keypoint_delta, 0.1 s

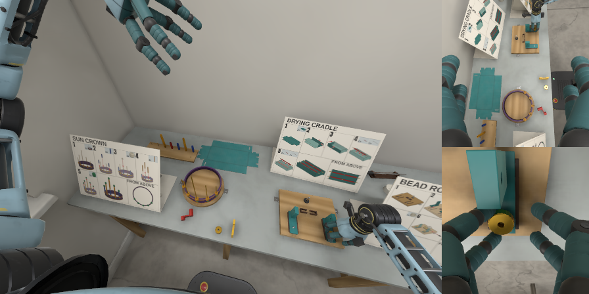R 451 691 163, -1 100 0, 98 0 -21, 36, tips 19 -28 132, 19 24 131, -19 25 131, -19 -24 131. L -76 89 349, 73 68 -7, -19 11 -98, 112, tips 19 66 131, 19 -66 131, -19 -66 131, -19 66 131. Base. Camera 732, 0 74 68, 100 0 0

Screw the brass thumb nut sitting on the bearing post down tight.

R485500499508501500495500503t500507498i500500499m500500500r500500500 L502499498500501500500500500 B500500500
